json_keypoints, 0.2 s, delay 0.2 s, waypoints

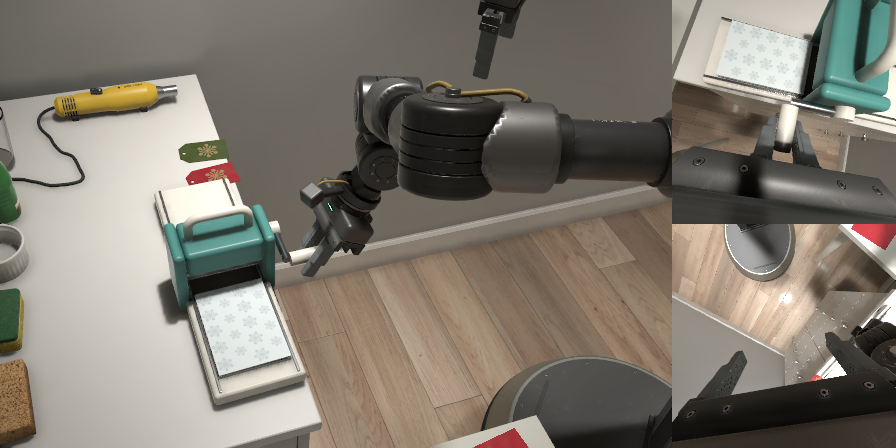R 448 90 357, 0 0 -100, 0 100 0, 110. L 599 356 83, 34 36 -87, 73 -69 0, 21. Camera 274 1033 924, 27 -65 -71, -90 -44 6
{"right": {"points": [448.4, 90.4, 477.1, 448.4, 25.2, 357.1, 448.1, 155.2, 357.0]}, "left": {"points": [558.6, 312.8, 187.3, 614.3, 341.9, 83.0, 584.5, 370.0, 83.0]}}

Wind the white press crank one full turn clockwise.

{"right": {"points": [447.9, 89.7, 477.2, 447.8, 24.7, 357.2, 447.7, 154.7, 357.1]}, "left": {"points": [579.2, 296.2, 242.0, 634.3, 326.5, 138.0, 606.0, 353.0, 138.0]}}
